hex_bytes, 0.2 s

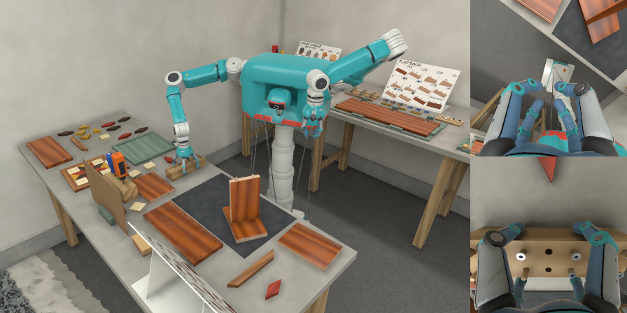R -265 942 1436, 1 100 0, 100 -1 -1, 97, tips 0 -55 123, 55 0 123, 0 55 123, -55 0 123. L 288 618 1172, -1 100 0, -85 -1 -52, 29, tips 0 21 123, 22 0 123, 0 -21 123, -21 0 123. Base. Camera 967, -1 52 85, 100 2 0

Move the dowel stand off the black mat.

8088076608008008003C38008008008008008008008008008008008007D77E78C47A375261BAA380085980085F8008028007B08007A58007FF800800800
